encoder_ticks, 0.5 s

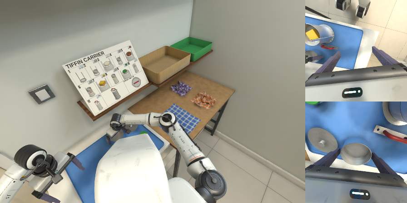R joints 93 18 -104 61 -91 62 -151, 670 -117 41, 33 9 -94, -27 96 -1, 128. L joints 112 40 -88 98 -70 103 -92, 441 181 238, 0 -1 -100, -47 88 0, 128. Torso joints 281. Base. Camera 38 -4 900, 59 -43 -69, -62 -78 -5
3104,2257,861,2742,1012,2754,331,128,3325,2505,1045,3161,1248,3222,1003,128,281,0,0,2048

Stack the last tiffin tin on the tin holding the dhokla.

3104,2258,861,2743,1012,2753,332,123,3325,2505,1045,3161,1248,3222,1003,128,281,0,0,2048
